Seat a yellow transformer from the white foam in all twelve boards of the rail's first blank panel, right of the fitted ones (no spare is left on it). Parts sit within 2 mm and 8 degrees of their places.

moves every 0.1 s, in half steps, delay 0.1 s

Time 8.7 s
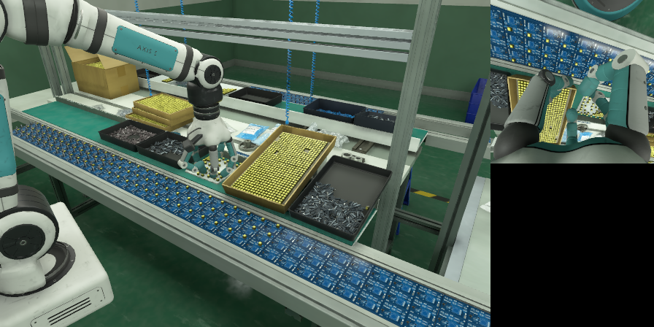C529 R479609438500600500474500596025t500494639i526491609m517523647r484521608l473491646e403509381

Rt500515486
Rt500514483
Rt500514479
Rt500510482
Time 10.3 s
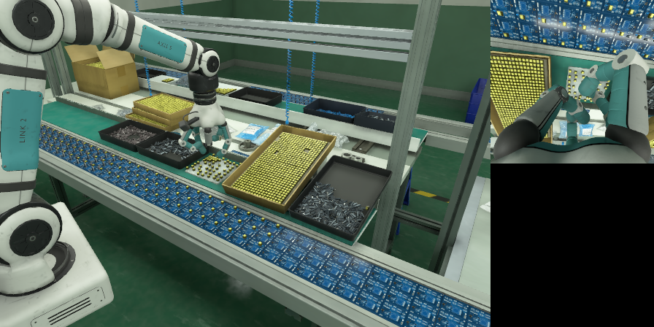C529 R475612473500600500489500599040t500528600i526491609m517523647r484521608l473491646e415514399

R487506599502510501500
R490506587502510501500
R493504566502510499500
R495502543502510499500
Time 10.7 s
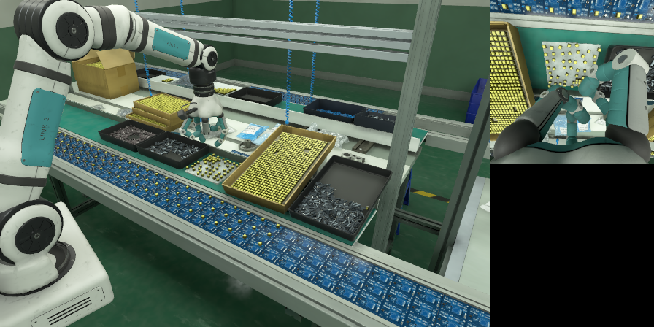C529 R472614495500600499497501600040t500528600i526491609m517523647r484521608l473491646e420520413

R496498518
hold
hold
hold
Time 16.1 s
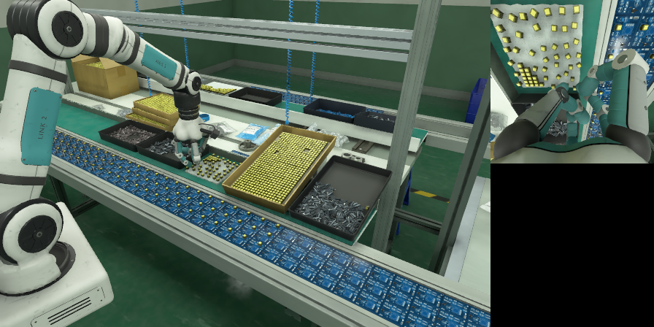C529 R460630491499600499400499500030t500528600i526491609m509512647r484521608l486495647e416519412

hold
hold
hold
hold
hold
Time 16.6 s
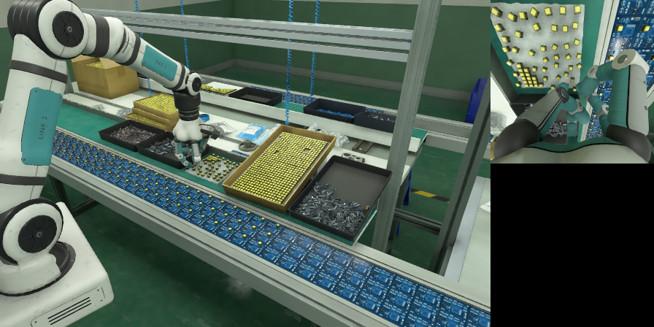C529 R460630491499600500400499500030t500528600i526491609m509512647r484521608l486495647e417519412

hold
R499506496500496500500
R499514496500492500500
R501518498
R501516498
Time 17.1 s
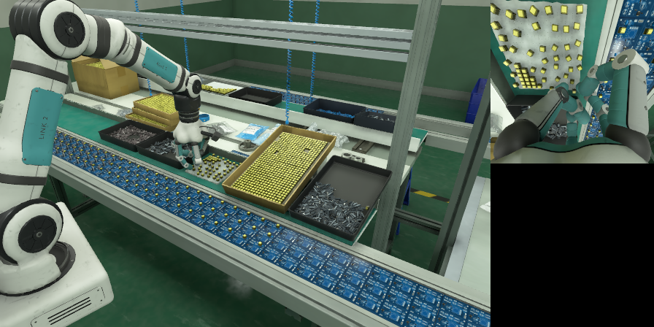C529 R460632491499600500400499497030t500528600i526491609m509512647r484521608l486495647e417519413

R499512496
R499506496
R499502498
hold
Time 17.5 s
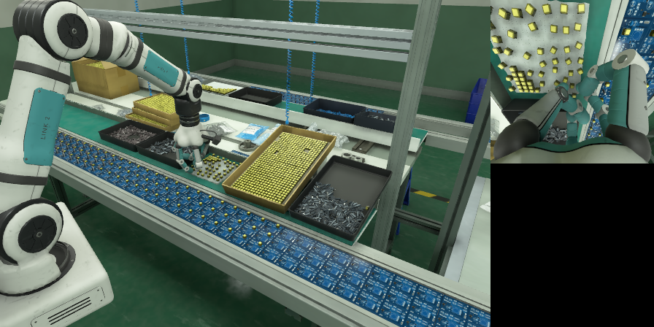C529 R460635490499600500400499497030t500528600i526491609m509512647r484521608l486495647e417520414

hold
Rm499500500
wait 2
R499498498502498499500
R499498498502496499500
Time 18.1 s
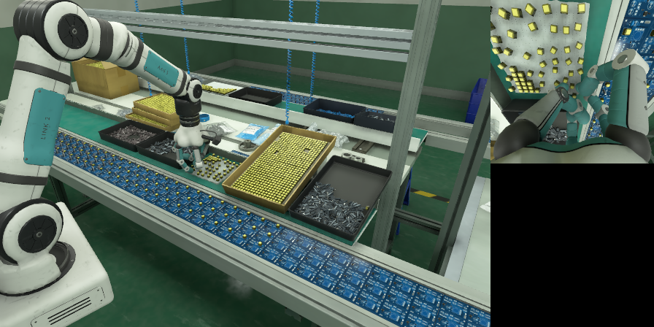C529 R460635490499600500400499497030t500528600i526491609m508511647r484521608l486495647e418520414

R499498498500496500500m500500499
hold
Rm501500500
hold
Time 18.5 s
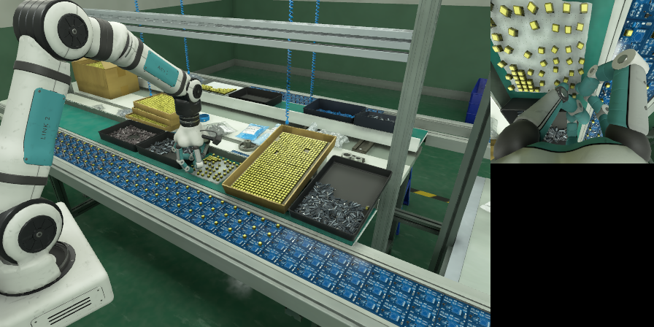C529 R460635491500600500400500495030t500528600i526491609m508511646r484521608l486495646e417520414

hold
Rm499498500l502501500
hold
Rl503501500
Rl504501500
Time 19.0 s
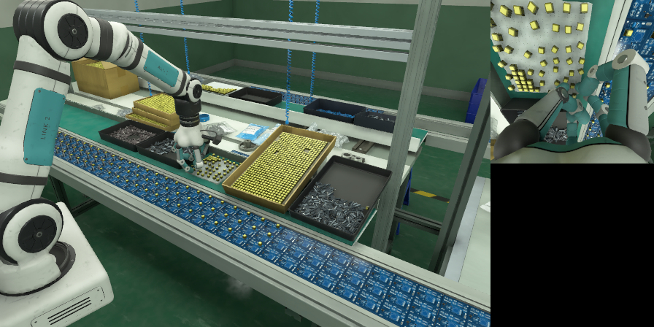C529 R460635491500600500400500495029t500528600i526491609m508510646r484521608l488496647e417520414

Rl502501500
Rl502501500
Rm499500500l500500499
Rm498500500
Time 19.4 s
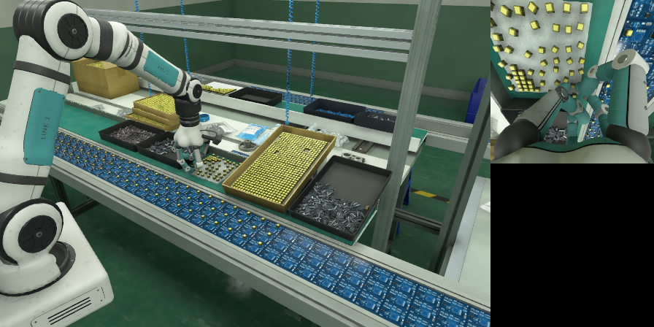C529 R460635491500600500400500495029t500528600i526491609m508510647r484521608l490497647e417520414

Rm497500500l498500499
Rm497499500
Rm497499500l498500500
Rm498499500
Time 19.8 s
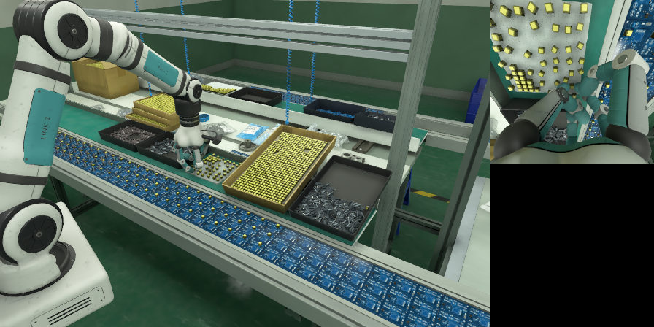C529 R460635491500600500400500495028t500528600i526491609m506510647r484521608l488496646e418520414

Rm500499499l501500500
Rm502500499l502500500
Rm504501499l504500500
R499496496m504501499l506501500
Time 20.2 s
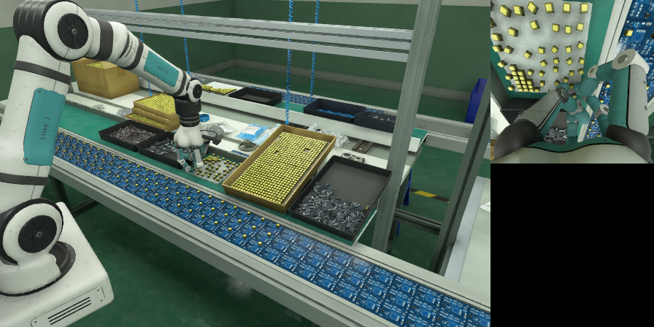C529 R460635491500600500400500495028t500528600i526491609m507509646r484521608l488496647e418520414

R499492496m501501500l506501499
R499486498m499500501l502501499
R499488498m497500501l498500499
R499494498m495498500l493500501
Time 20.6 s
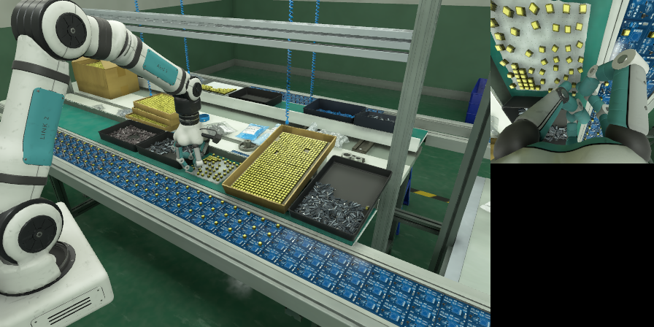C529 R460633491500600500400500495030t500528600i526491609m509511647r484521608l492496646e417520413

Rm494497499l493500501
Rl494500500
Rm500499500l500500499
Rm503501500l503500500
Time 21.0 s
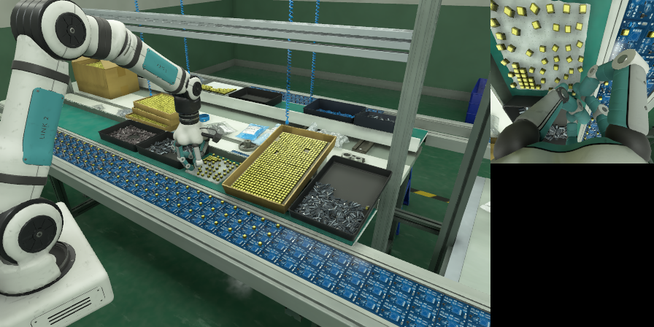C529 R460633491500600500400500495027t500528600i526491609m504509647r484521608l484496647e417520413

Rl504500500
hold
hold
hold
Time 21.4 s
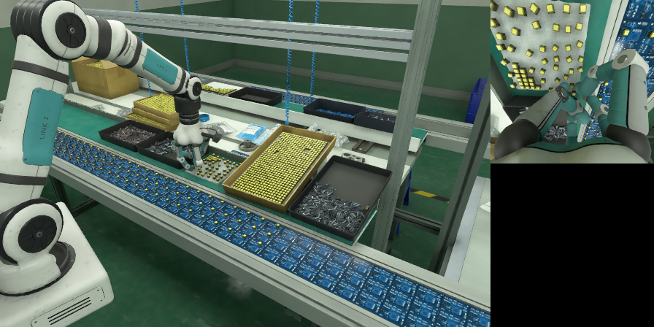C529 R460633491500600500400500495028t500528600i526491609m507510647r484521608l488496647e417520413

hold
hold
R499494498500514500500
R499488496502530499500
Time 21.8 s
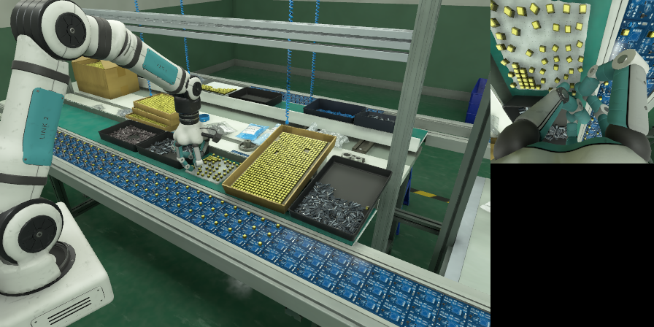C529 R460633491500600500400500496029t500528600i526491609m507510647r484521608l488496647e417520413

R499482496502536499500
R499476496500536500500
R502472491500534500500
R506470484500534500500
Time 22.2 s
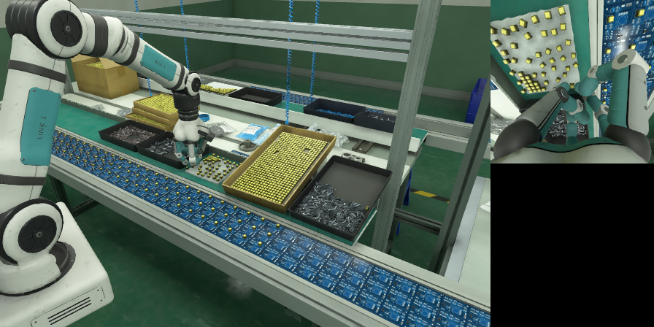C529 R460629490500600500402500522029t500528600i526491609m507510647r484521608l488496647e416519412

R513474470500536500500
R518482460500536500500
R521488453500534500500
R521492453500534500500
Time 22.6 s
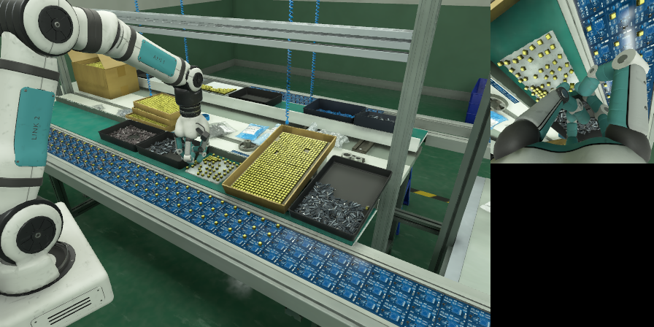C529 R463625484500600501411500546029t500528600i526491609m507510647r484521608l488496647e415516407

R520494451500536500500
R522496451500536500500
R522496451500534500500
R523498453498534501500
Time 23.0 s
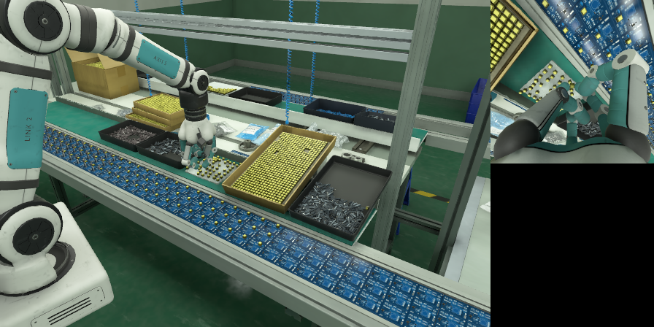C529 R468624474500600501426499568029t500528600i526491609m507510647r484521608l488496647e414514401

R523498453498534501500
R523500453500534500500
R525498452499536498500
R525498452499536498500
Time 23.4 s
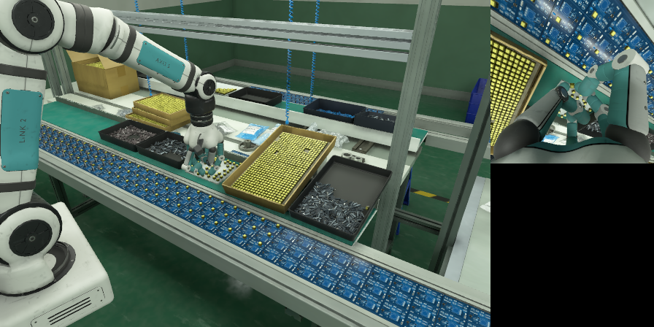C529 R473624464500600501446499584029t500528600i526491609m507510647r484521608l488496647e414513397

R525498452500536500500
R525498452500534500500
R525500452500534500500
R525500454500536500500
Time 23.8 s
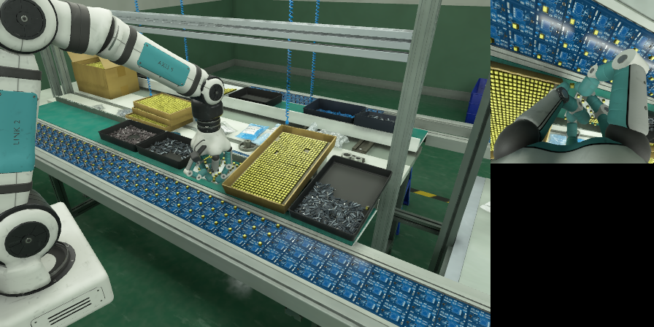C529 R478624455500600501470500595029t500528600i526491609m507510647r484521608l488496647e414512393

R525500454500536500500
R525500454498534501500
R528500456498534501500
R528500456500534500500
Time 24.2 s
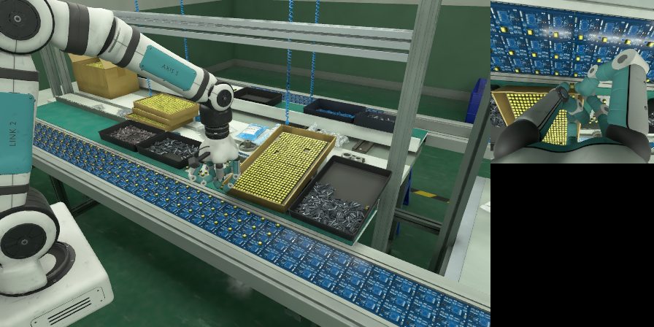C529 R484625445500600500496500600029t500528600i526491609m507510647r484521608l488496647e415512391

R528500456499536498500
R528500456499536498500
R528500456500534500500
R528500456500534500500
